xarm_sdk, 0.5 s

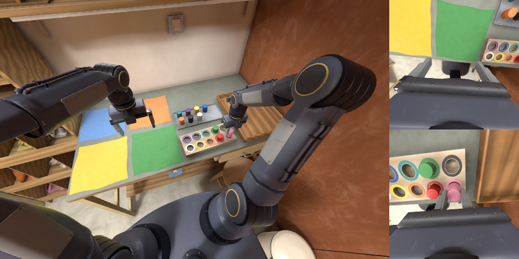R 396 -355 69, 0 1 -100, -1 -100 -1, 31. L 441 66 228, 0 0 -100, 0 -100 0, 110. Base. Camera 42 -26 674, 57 -21 -80, -34 -94 0
right.set_servo_cartesian([396.1, -355.0, 69.0, -179.7, 0.1, -0.4])
right.set_gripper_position(240)
left.set_servo_cartesian([440.6, 66.5, 228.5, -179.9, 0.1, 0.0])
left.set_gripper_position(850)
base.move(0.0, 0.0, 0.0)

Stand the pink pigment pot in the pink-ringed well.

right.set_servo_cartesian([396.2, -355.6, 49.5, -179.7, 0.0, -0.4])
right.set_gripper_position(213)
left.set_servo_cartesian([440.8, 66.5, 228.4, -179.9, 0.2, 0.0])
